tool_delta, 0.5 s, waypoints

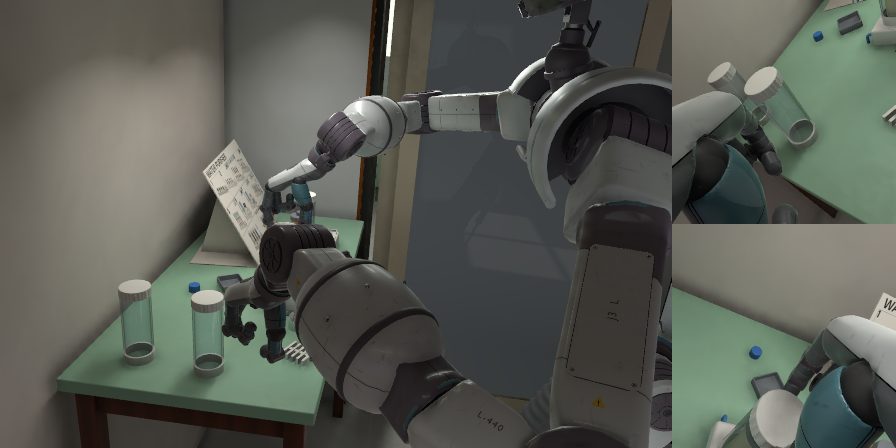R -91 464 1231, -1 100 -4, -93 1 37, 32, tips 17 23 153, 23 94 155, 9 56 79. L -106 530 808, 0 100 0, 74 0 -67, 18, tips 24 -31 133, 25 -86 136, 9 -54 93. Base. Camera 663, 2 34 94, 100 -6 0

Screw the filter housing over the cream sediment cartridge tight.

R499499500500500501504t501497500i500503500m500499501 L501500499500499500501t500500500i500501499m500500500 B500500500
